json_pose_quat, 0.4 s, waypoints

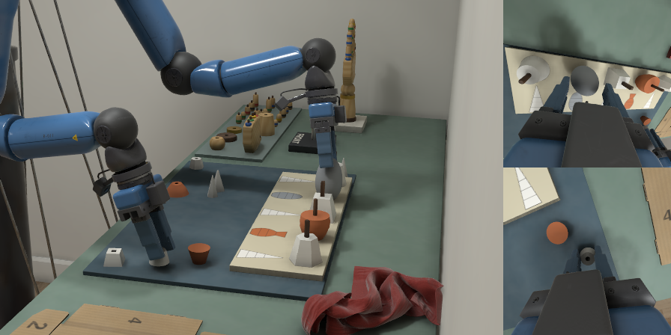R 371 -279 806, 36 -7 -93, -18 -98 1, 29. L 616 103 867, 17 -24 -96, 0 -97 24, 65. Base. Camera 789 -1463 1382, -20 93 -32, 98 22 1
{"right": {"position": [0.371, -0.279, 0.806], "rotation": [0.019, 0.978, -0.088, 0.187], "gripper": 0.029}, "left": {"position": [0.616, 0.103, 0.867], "rotation": [0.121, 0.989, 0.009, 0.085], "gripper": 0.065}, "base": [0.000, 0.000, 0.000]}

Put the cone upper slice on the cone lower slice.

{"right": {"position": [0.423, -0.180, 0.865], "rotation": [0.009, 0.981, -0.038, 0.190], "gripper": 0.023}, "left": {"position": [0.514, 0.140, 0.867], "rotation": [0.088, 0.987, 0.073, 0.114], "gripper": 0.059}}
